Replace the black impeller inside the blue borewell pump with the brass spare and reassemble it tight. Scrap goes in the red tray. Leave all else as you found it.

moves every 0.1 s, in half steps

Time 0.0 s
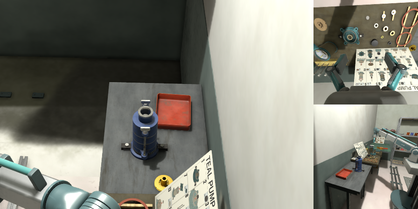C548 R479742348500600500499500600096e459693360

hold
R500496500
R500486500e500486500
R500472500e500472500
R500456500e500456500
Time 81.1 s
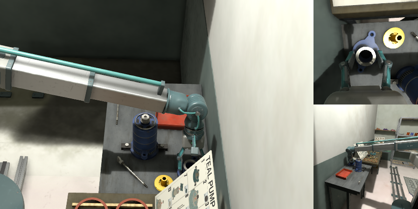C548 R541812466500594466400500500065e516753486

hold
hold
R500494500
R500482500
R497468501501506498500
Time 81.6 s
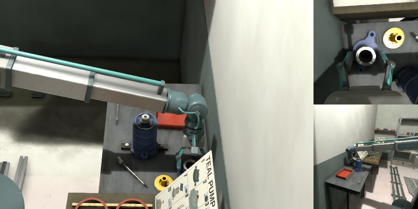C548 R541811466500594466400500500068e516752486

R492458505503520492500
R487454509504542486500
R479456515505568477500
R471458519507588471471
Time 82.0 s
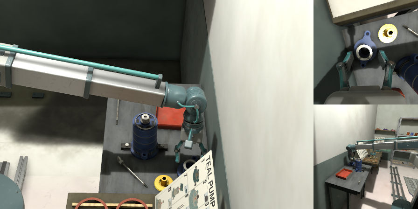C548 R539803467500595468403507522068e514745486

R467458522509600468500
R467456522509604468500
R467456522509606468500
R464456522508608469500
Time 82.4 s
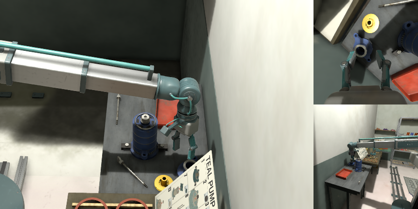C548 R533796471500596472437522575049e508737487

R466456523508610472500
R466456523510610473500
R467456522509610475500
R465456521509610475500
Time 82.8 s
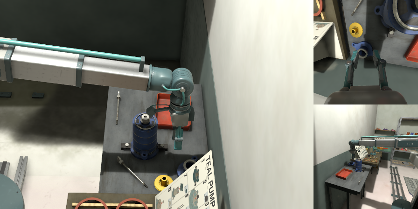C548 R527788475500597477501523597039e502730488

R465456521508610477500
R464456522508610479500
R466458523508610479500
R467456522509610482500
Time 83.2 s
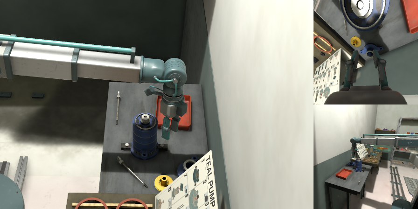C548 R521780479500598482565514575039e496722489

R467456522509610482500
R467460522510612485500
R466466523509612487500
R464472522508612488500
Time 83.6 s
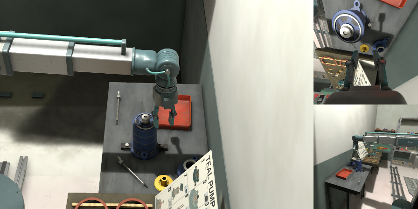C548 R515773483500599488598502518039e490715490

R464480522508612488500
R467488522509612489500
R467494522508612491500
R467498522509612494500
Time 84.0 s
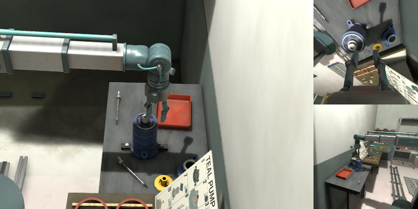C548 R509770486500600492591497459039e484713491

R466500523509612494500
R467502522509606496500
R471504519508598498500
R476508515506578499500
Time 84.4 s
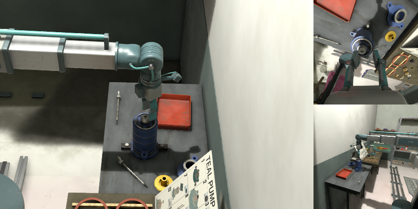C548 R503770490500600498546498411039e478713492

R485512509503550499500
R492514505503526499500
R498510503
R499506502500504500500
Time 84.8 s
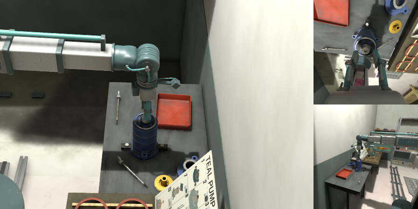C548 R501772492500600500517500402039e476714492

R499504502500502500500
R500502500
hold
hold
hold
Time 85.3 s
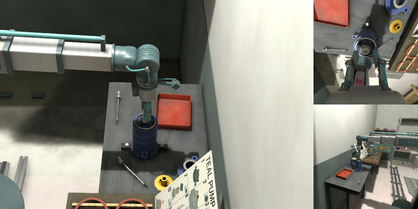C548 R501773492500600500516500401039e476715492

R500506500
R500514500
R500524500
R500532500
